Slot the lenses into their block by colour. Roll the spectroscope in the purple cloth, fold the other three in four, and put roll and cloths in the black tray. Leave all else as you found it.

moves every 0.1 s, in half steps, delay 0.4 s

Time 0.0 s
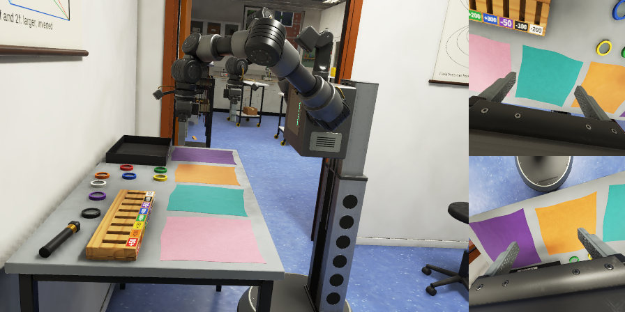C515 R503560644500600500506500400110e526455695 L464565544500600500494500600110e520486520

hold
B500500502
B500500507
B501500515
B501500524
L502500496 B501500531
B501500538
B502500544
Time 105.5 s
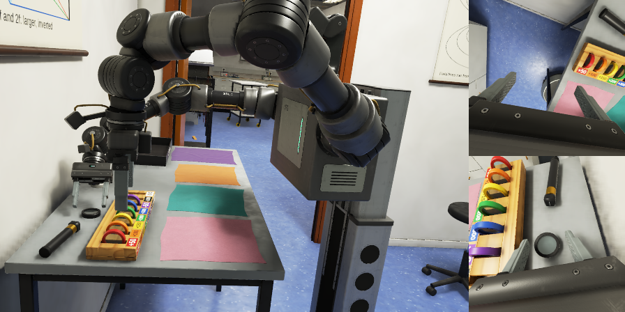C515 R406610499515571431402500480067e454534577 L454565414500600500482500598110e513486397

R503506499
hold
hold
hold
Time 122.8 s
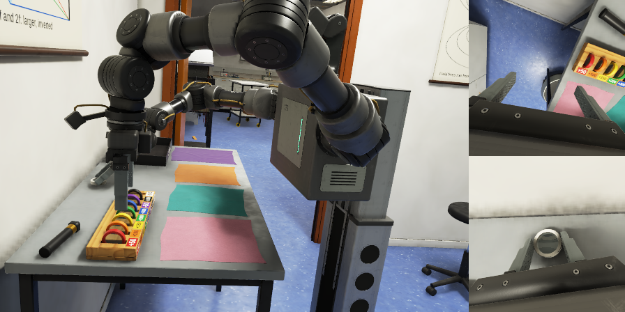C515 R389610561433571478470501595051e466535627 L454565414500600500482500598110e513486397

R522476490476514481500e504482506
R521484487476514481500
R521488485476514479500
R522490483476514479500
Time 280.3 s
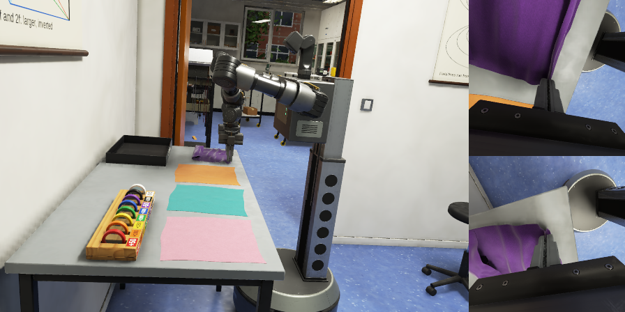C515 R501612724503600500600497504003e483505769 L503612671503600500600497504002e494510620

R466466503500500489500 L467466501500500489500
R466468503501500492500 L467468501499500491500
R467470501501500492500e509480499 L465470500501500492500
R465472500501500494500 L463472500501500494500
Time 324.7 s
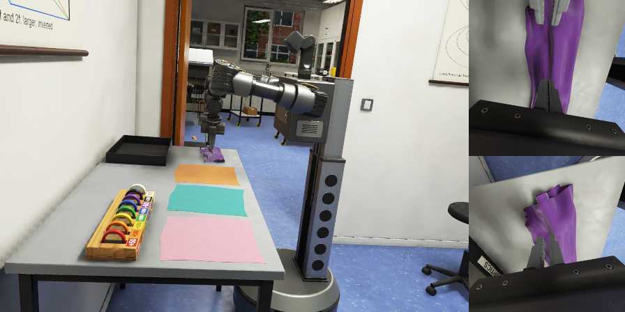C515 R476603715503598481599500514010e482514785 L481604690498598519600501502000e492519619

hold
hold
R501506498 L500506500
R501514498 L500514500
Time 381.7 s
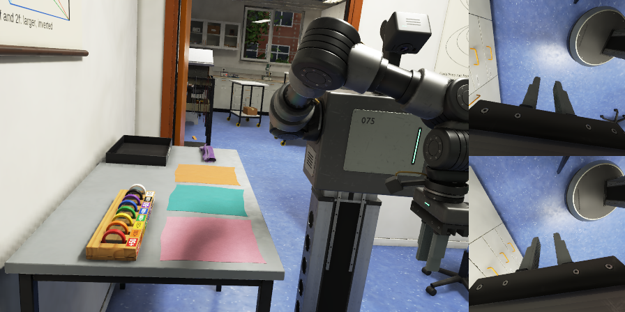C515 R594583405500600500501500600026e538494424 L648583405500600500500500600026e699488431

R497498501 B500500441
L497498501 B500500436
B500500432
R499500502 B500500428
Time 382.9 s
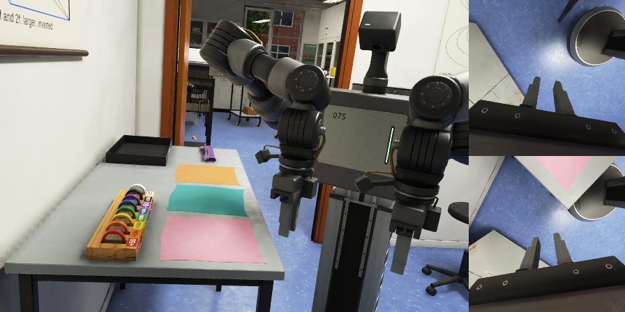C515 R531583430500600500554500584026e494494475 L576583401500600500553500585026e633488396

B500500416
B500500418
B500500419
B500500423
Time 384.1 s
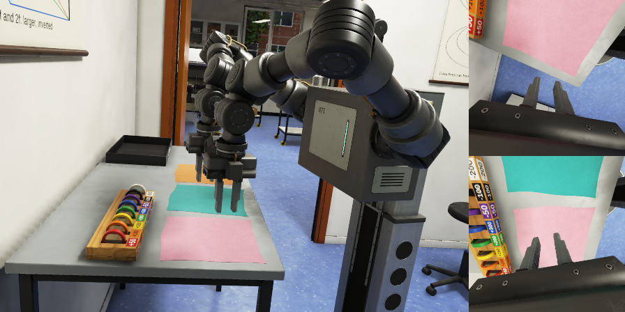C515 R486583504500600500596500527026e488494563 L500583452500600500596500527026e539488411

L501500498 B500500463
B500500469
B500500475
L501500498 B500500481
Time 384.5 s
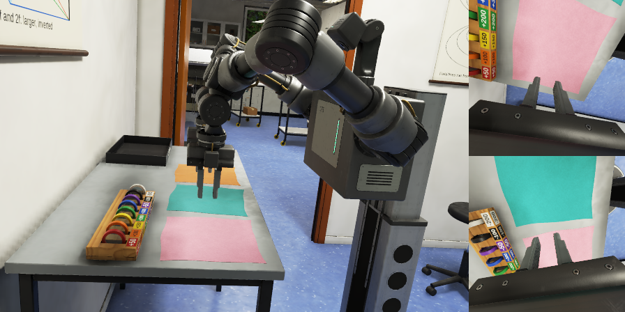C515 R483583525500600500599500510026e496494582 L489583471500600500599500511026e521488424

R501500498 B500500488
L501500498 B500500495
hold
R499498497
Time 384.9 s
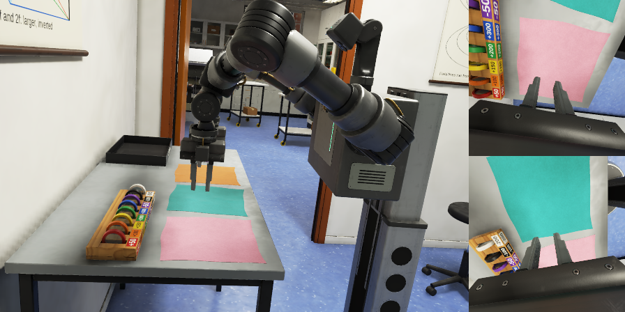C515 R484583536500600500600500500026e502494592 L484583482500600500600500501026e511488432

hold
hold
R502506490 L504506491
R506512476500498500500 L509512478500498500500
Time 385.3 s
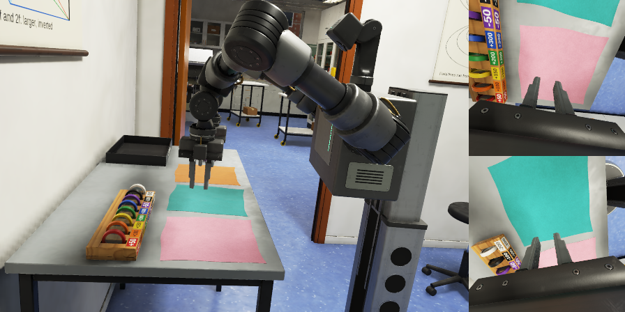C515 R484583539500600500600500498026e503494595 L483583485500600500600500499026e509488434

R509520463500496500500 L516520463500496500500
R510526452500494500500 L518526451500494500500
R513530445500494500500 L521530446500494500500
R514532441500494500500 L524532443500494500500
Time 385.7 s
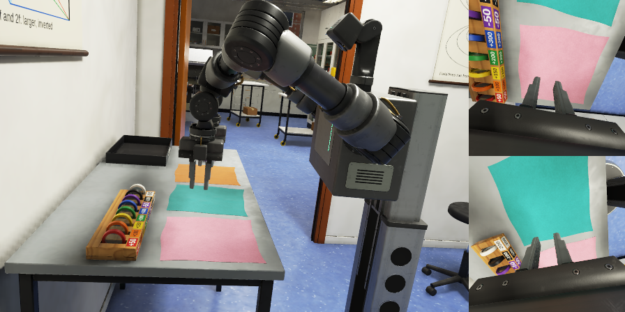C515 R484583538500600500600500498026e503494593 L484583484500600500600500499026e509488433

R512534440500494500500 L524534443500494500500
R512534440500494500500 L524534443500494500500
R513534443500494500500 L524534443500496500500e518538442
R512536446500494500500 L523536447500496500500e517542444
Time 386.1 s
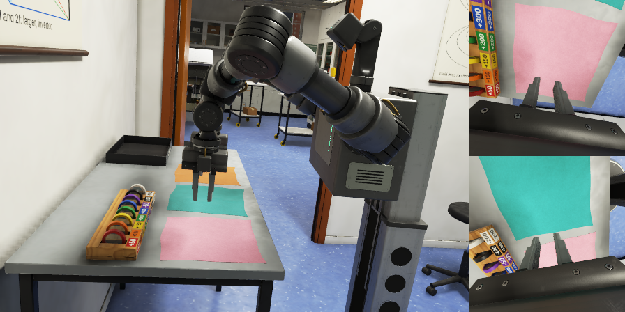C515 R486589528500600500600500502026e502498584 L487589475500600500600500503026e511492424

R511544455 L517542455500496500500
R508550466499496502500 L514548467498496499500
R503554482e499532476 L508552482e495546481
R501552492 L504554491e491556485
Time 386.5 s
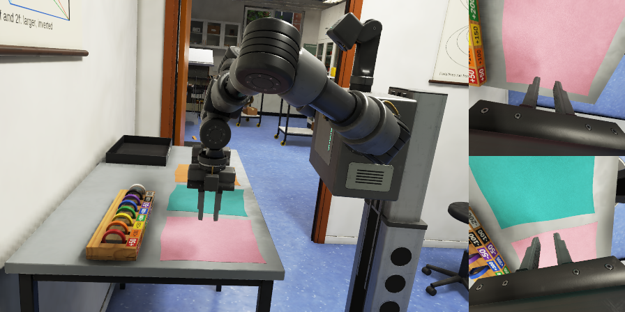C515 R489596515500600500600500507026e501504571 L492596462500600500600500506026e514498412

R501542498 L502544496e491546492
R502532501 L500532500
R500516500 L499516502
hold
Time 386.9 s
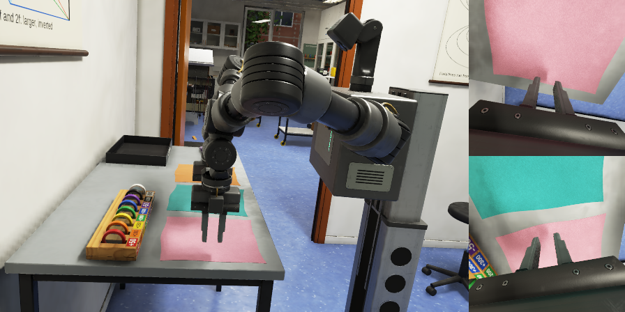C515 R491607508500600500600500509026e502511563 L495606454500600500600500509026e515508405

hold
hold
hold
R499500502
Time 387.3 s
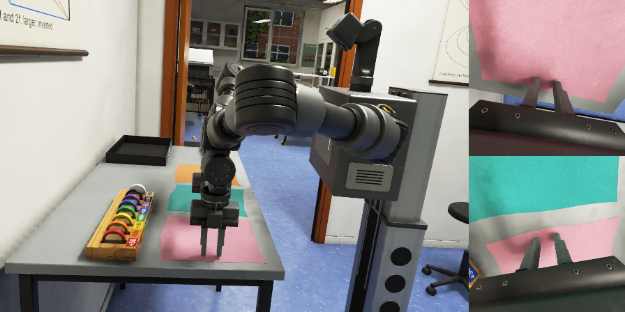C515 R491614507500600500600500509026e501516561 L495614454500600500600500509026e513515404

R498500504
hold
R499500502
hold
hold
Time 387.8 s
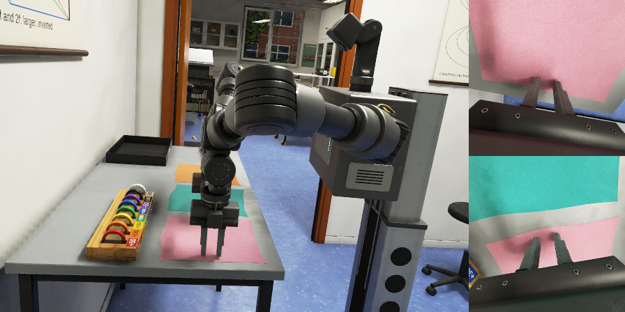C515 R491614507500600500600500509026e501516561 L495614454500600499600500509026e513515405

R500502500
R500506500 L499506502
R500510500 L499510502
R500510500 L502510501
R500508500 L502508501
R500508500500500500497 L502506501500500500497
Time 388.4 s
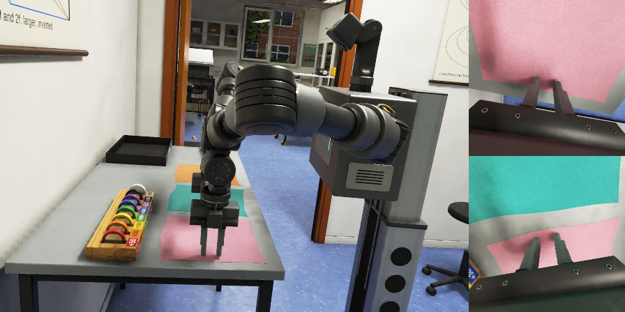C515 R490614508500600500600500509026e501516562 L495614454500600499600500509026e513515405

R500506500500500500496 L500508500
R500506500500500500508
L500506500503500499496
hold
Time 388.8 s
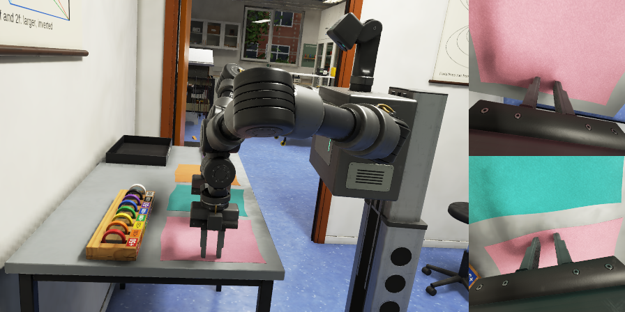C515 R490615508500600500600500509026e501517561 L495615454500600499600500509026e513516405

R499506502500500500497 L499504497500500500497
hold
R500504500 L500506500
hold
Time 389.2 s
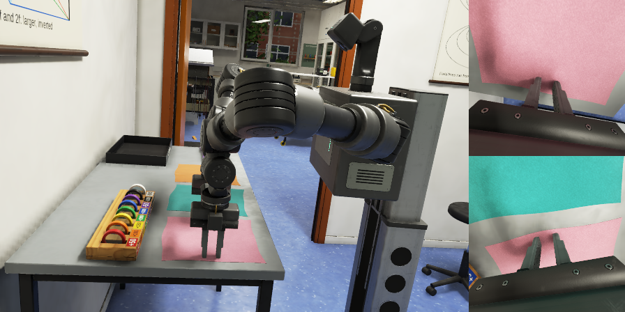C515 R490615508500600500600500509024e501518561 L496615454500600500600500509022e513516405

R498506499500500500496 L500506500500500500497
hold
R499504502500500500495 L500504500500500500495
hold
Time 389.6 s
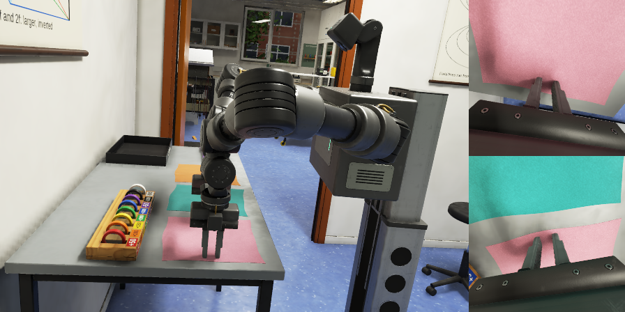C515 R490615508500600500600500509021e500517562 L495615454500600500600500509020e513516405

R497506501500500500496 L500506500500500500496
hold
R500506500500500500497 L501506498501500498497
hold
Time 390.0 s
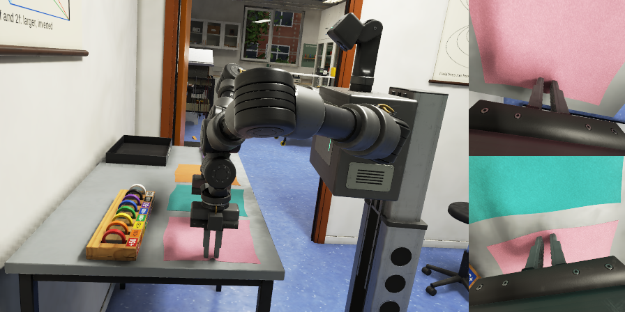C515 R491615508500600500600500509013e500518562 L496615454500600500600500509014e513516405

R500506500500500500497 L499506497500500500497
hold
L499506497500500500497
hold
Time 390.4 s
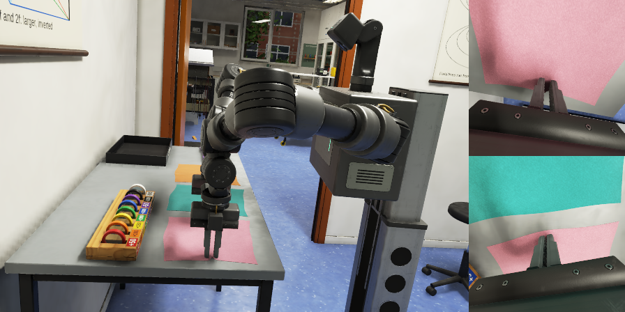C515 R490615508500600500600500509002e500518562 L496615454500600500600500509011e513516405

hold
hold
hold
hold
R498500499501500498513 L499500497500500500504
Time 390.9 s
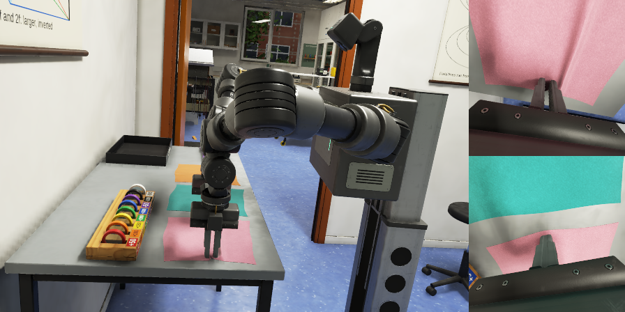C515 R491615508500600500600501509000e500518562 L496615454500600500600500509009e513516404

R498496499501500498533 L500496496500500500524
R498496499 L500496496
R500494500500500500540 L500496500500500500533
R502496501500500500533
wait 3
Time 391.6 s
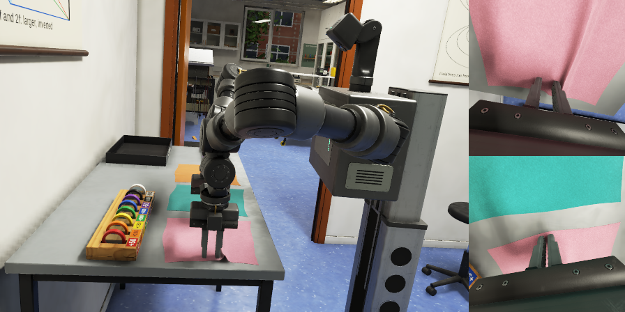C515 R490615507500600500600500509013e500517562 L495615454500600500600500509028e514516404

hold
hold
hold
hold
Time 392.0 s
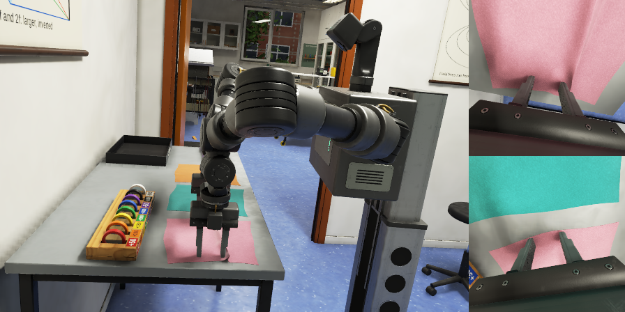C515 R490614507500600500600500509046e501517562 L495614454500600500600500509046e514516404

hold
R501500498
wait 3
R500504500 L500504500
R500510500 L500510500
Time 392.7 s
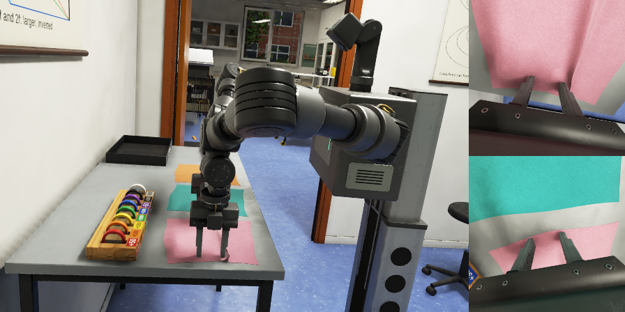C515 R490614507500600500600500509046e501517561 L495614454500600500600500509046e514516404

R500512500 L500512500
R502510501 L500512500
L500510500
R500510500 L500508500
R500508500
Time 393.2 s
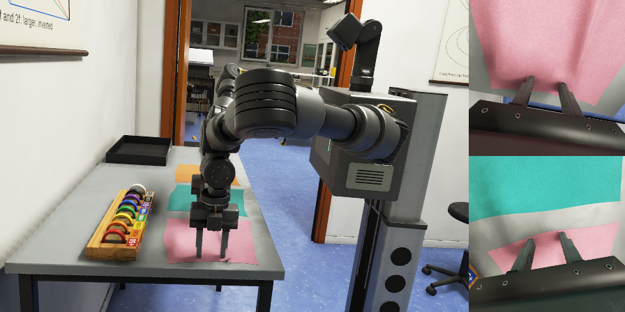C515 R490615507500600500600500509046e501518561 L495615454500600500600500509046e513516404

L500506500
hold
R500506500
R500506500501500498496 L500506500500500500496
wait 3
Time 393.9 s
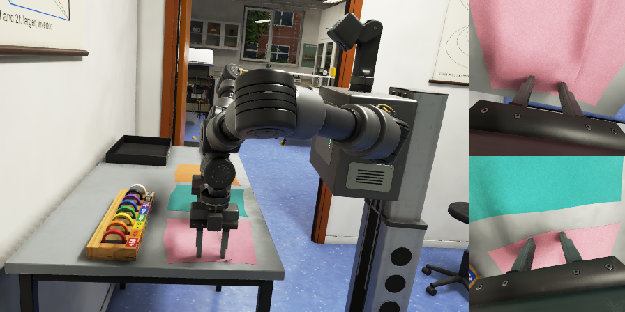C515 R490615507500600500600500509046e501518561 L495615454500600500600500509046e513516404

R500506500500500500496 L500506500500500500496
R500508500
hold
R500506500
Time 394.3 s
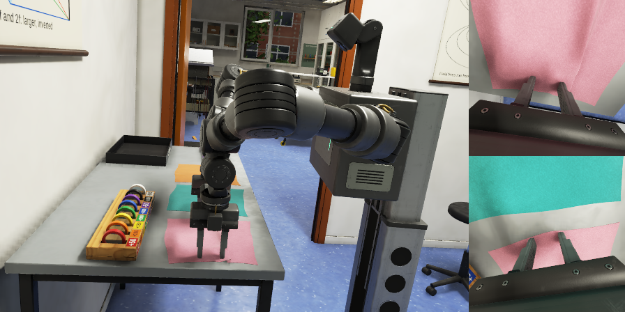C515 R490615507500600500600500509042e501518561 L495615454500600500600500509042e513516404

hold
hold
hold
R500508500
hold
hold
R500506500
L500508500
hold
R500508500 L500506500
hold
hold
R500506500
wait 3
R500508500
hold
hold
R500506500
hold
hold
R500508500
hold
R500506500
hold
hold
R500508500
hold
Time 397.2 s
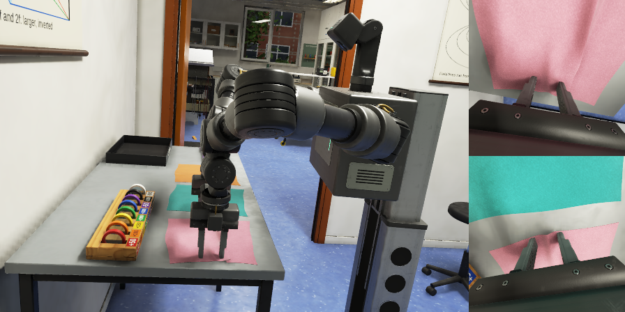C515 R490615507500600500600500509038e501518561 L495615454500600499600500509039e513516404

hold
R500506500
hold
hold
R500508500
hold
R500506500
hold
hold
R500508500
hold
hold
R500506500
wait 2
R500508500
hold
R500506500501500498496 L500508500500500500496
hold
R500508500 L500506500
hold
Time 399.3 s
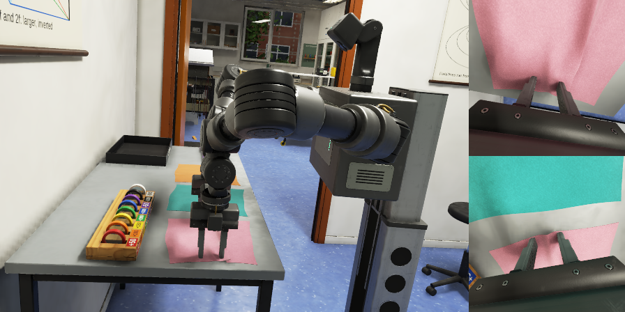C515 R490615507500600500600500509038e501518561 L496615454500600499600500509038e513516404

hold
R500506500
hold
hold
R500508500500500500496 L498506499500500500496
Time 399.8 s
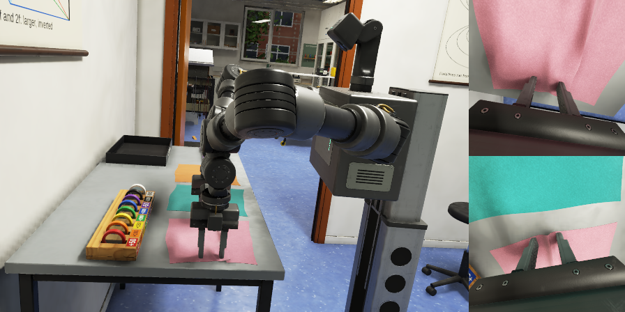C515 R490615507500600500600500509035e501518561 L496615454500600499600500509038e513516404

hold
hold
R500506500 L498508499
R500506500501500498496 L498508499500500500496
hold
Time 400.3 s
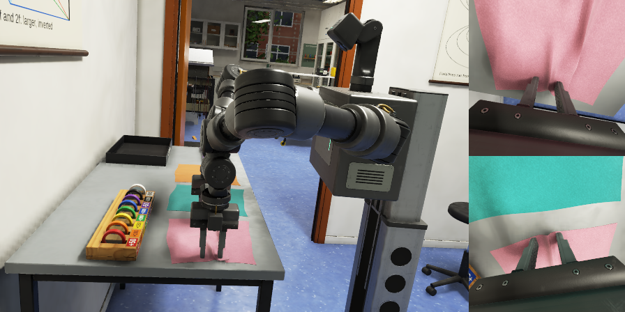C515 R490615507500600500600500509034e501518561 L496615454500600499600500509031e513516404

R500508500 L499506497500500500497
hold
R500508500498500499496 L500506500500500500497
hold
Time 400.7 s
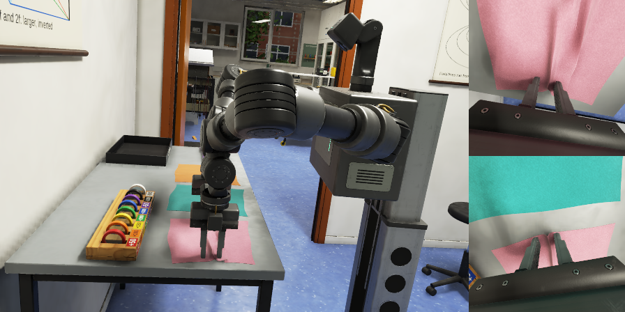C515 R491615507500600500600500509027e501518561 L496615454500600499600500509028e513516404

R499506502501500498500
hold
R500508500500500500496 L498508499502500501497
L498506499
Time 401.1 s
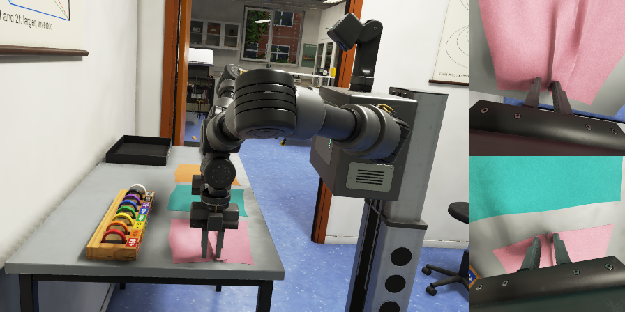C515 R491615507500600500600500509023e500518561 L496615454500600499600500509022e513516404

R500506500 L498506499500500500500
R500506500501500498500
R500508500
hold
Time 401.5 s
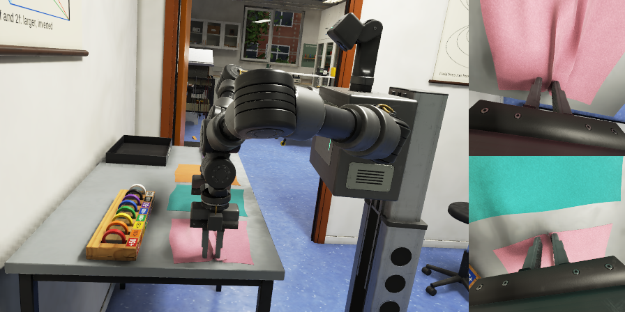C515 R490615507500600500600500509020e500518561 L496615454500600500600500509020e513516404

hold
R500506500
L498508499
R500508500
L498506499
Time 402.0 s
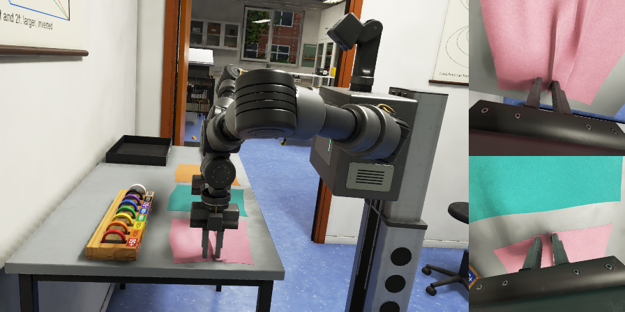C515 R491615507500600500600500509019e500518561 L496615454500600500600500509020e513517404

hold
R500506500
hold
hold
R500508500
hold
hold
R500506500 L498508499
hold
hold
R500508500 L498506499
hold
hold
hold
R500506500
hold
hold
R500508500
hold
L498508499
R500506500
hold
R500508500 L498506499
hold
hold
R500506500
hold
hold
R500508500
hold
hold
R500506500 L498508499
hold
hold
R500508500 L498506499
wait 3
R500506500
R500506500501500498496 L498508499500500500496
hold
R500508500 L498506499500500500496
L501506498500500500497
hold
hold
R500506500 L498508499
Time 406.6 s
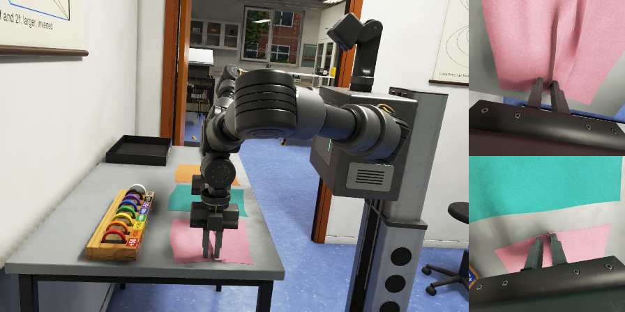C515 R491615507500600500600500509016e500518561 L495615454500600500600500509016e513517404

hold
R500506500500500500496 L498506499500500500497
R500508500
hold
hold
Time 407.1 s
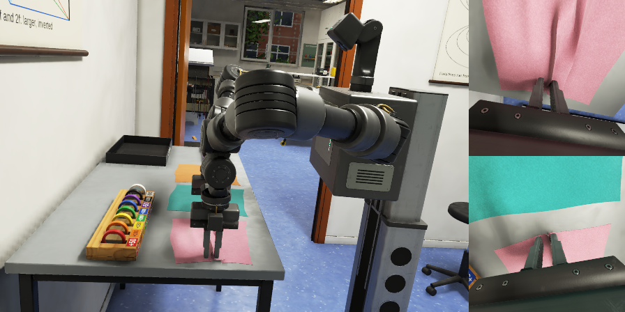C515 R491615507500600500600500509016e500518561 L496615454500600500600500509014e513517404

R500506500
hold
R500508500501500498497 L498508499500500500497
R500508500501500498505
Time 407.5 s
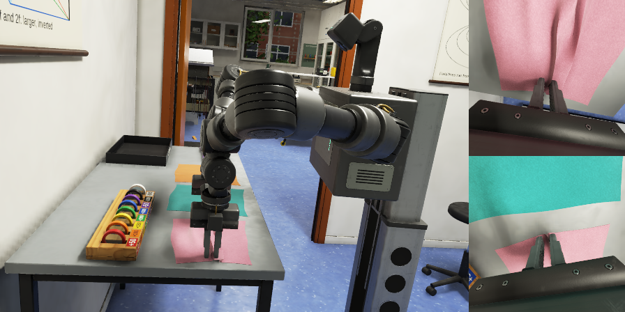C515 R491615507500600500600500509012e500518561 L496615454500600500600500509011e513517404

L498506499
hold
R500506500
hold
R498508499500500500505 L499508497500500500497
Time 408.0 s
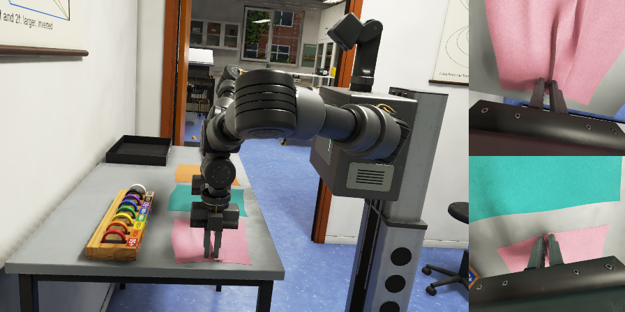C515 R491615507500600500600500509009e500518561 L496615454500600500600500509011e513517404

L499506497
R497506501 L499506497500500500505
hold
R498508499500500500492 L498508499500500500497
L500508500500500500497
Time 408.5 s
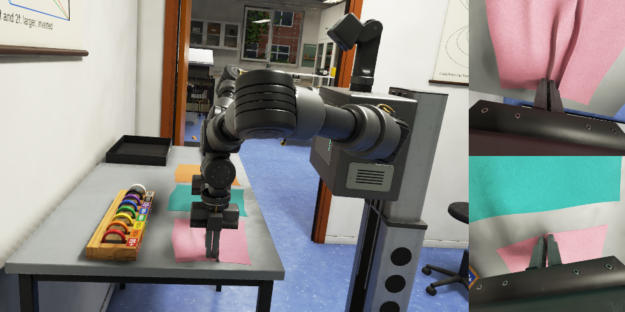C515 R491615507500600500600500509005e501518561 L496615454500600500600500509002e513517404

hold
R498506499 L499506497
hold
L498508499
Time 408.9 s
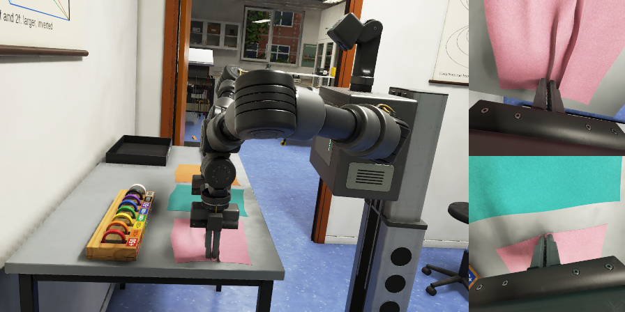C515 R491615507500600500600500509002e500518561 L496615454500600500600500509002e513517404

R498508499
hold
hold
L499506497
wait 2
L498500499501500498513
L498496499503500499517
L500492500
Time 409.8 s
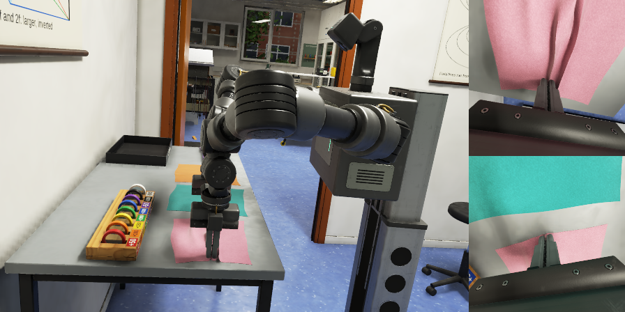C515 R491615507500600500600500509002e500518561 L496615454500600500600500509002e513517404

L502488501500500500508
L500486500
L500488500500500500505
L503490499
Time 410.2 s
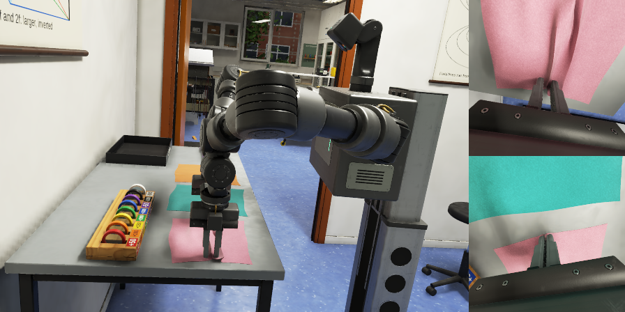C515 R491615507500600500600500509002e500518561 L495615454500600501600500509019e514517404

L507490499500500500506
L509492499
L506492501
hold
